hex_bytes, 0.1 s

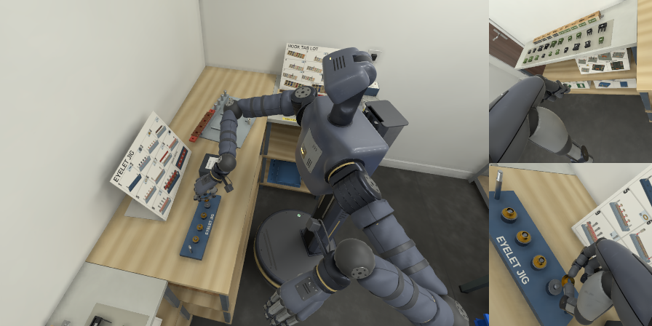R -146 916 575, 0 100 0, -96 0 -29, 3, tips 17 32 107, 18 57 109, 6 44 67, -10 42 60, -21 41 54. L 125 674 141, 0 100 0, 91 0 42, 96, tips 15 12 123, 21 -106 124, 4 -106 125, -13 -107 122, -28 -104 102. Base. Camera 990, 2 76 65, 100 -2 0

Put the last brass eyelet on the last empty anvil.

7FC7F484C800800800FF0800800800800800800800800800800800800800800800800800800800800800000800800800800800800800800800800800800800800800800800800
